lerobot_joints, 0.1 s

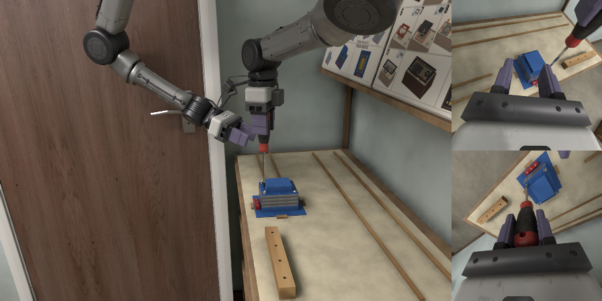R joints 55 0 -114 96 51 -74 -36, 259 95 246, 0 0 -100, 56 83 0, 33. L joints -35 25 -14 97 -43 19 48, 242 215 186, 75 -55 -36, -59 -81 0, 45. Torso joints 692. Base. Camera 70 -701 489, 11 93 -34, 99 -14 -5
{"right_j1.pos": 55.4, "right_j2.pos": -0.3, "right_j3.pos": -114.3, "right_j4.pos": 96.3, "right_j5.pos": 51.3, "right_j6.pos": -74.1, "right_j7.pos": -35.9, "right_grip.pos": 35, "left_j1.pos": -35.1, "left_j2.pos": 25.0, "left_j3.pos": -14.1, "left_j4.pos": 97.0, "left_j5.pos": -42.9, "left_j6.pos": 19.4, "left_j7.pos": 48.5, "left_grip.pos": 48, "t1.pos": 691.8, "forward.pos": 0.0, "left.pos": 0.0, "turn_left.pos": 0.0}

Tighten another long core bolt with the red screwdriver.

{"right_j1.pos": 55.1, "right_j2.pos": -0.4, "right_j3.pos": -114.4, "right_j4.pos": 95.9, "right_j5.pos": 51.1, "right_j6.pos": -73.9, "right_j7.pos": -36.0, "right_grip.pos": 0, "left_j1.pos": -35.1, "left_j2.pos": 25.0, "left_j3.pos": -14.1, "left_j4.pos": 97.0, "left_j5.pos": -42.9, "left_j6.pos": 19.4, "left_j7.pos": 48.5, "left_grip.pos": 48, "t1.pos": 691.7, "forward.pos": 0.0, "left.pos": 0.1, "turn_left.pos": 0.0}
